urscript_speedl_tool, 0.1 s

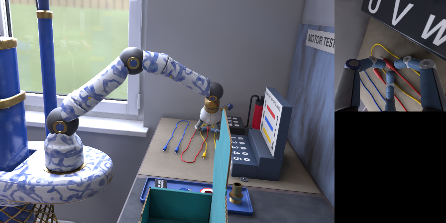R 211 485 1272, 8 82 57, -13 57 -81, 22, tips 0 -19 133, 16 9 133, -16 9 133. Base. Camera 496, 2 31 95, 100 -6 0

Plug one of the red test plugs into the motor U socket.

speedl(in_tool([0.006, 0.000, 0.007, 0.00, 0.00, 0.00]), a=5)
rq_move(218)
set_thumb([0.000, 0.020, 0.003])
set_index([-0.008, -0.012, 0.006])
set_middle([0.008, -0.011, 0.006])
set_base([0.000, 0.000, 0.00])
